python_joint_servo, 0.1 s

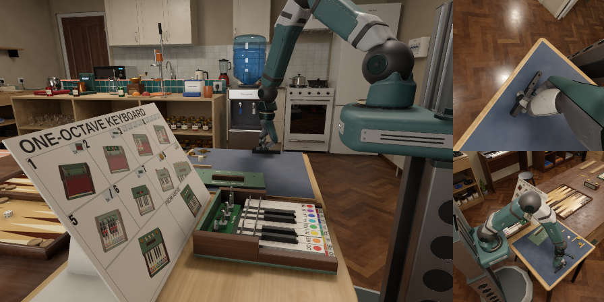R joints 32 43 115 22 143, 458 -235 31, 60 6 -80, -79 -8 -60, 0, tips 46 60 109, 20 44 120, 6 40 64. Torso joints 635. Base. Camera 163 828 341, 37 -89 -28, -93 -38 -1
arm.servo_j([0.552, 0.753, 2.009, 0.377, 2.492])
arm.gripper.move(0.000)
arm.move_thumb(0.046, 0.060, 0.109)
arm.move_index(0.020, 0.044, 0.120)
arm.move_middle(0.006, 0.040, 0.064)
torso.move(0.635)
base.move(0.000, 0.000, 0.000)

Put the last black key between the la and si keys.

arm.move_thumb(0.042, 0.060, 0.111)
arm.move_index(0.020, 0.044, 0.119)
